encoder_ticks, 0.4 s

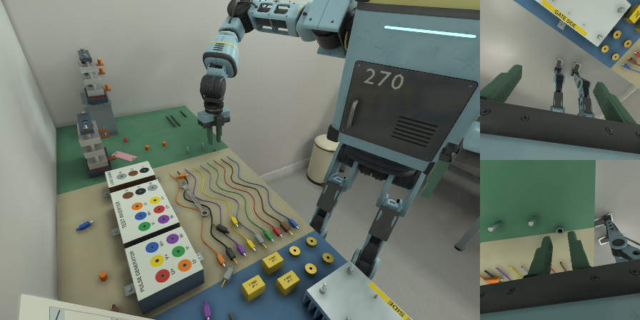R joints 43 96 -74 113 77 -51 128, 247 -521 49, 0 0 -100, -97 25 0, 25. L joints 95 44 -78 117 -90 99 -107, 393 180 268, 0 0 -100, 0 -100 0, 110. Torso joints 506. Base. Camera 841 66 529, -65 -50 -56, -63 77 4
2540,3136,1210,3334,2922,1469,3499,25,3127,2546,1159,3380,1023,3174,830,110,506,0,0,2048

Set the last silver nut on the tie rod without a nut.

2517,3093,1194,3293,2891,1501,3510,25,3126,2546,1160,3381,1023,3174,830,110,506,0,0,2048
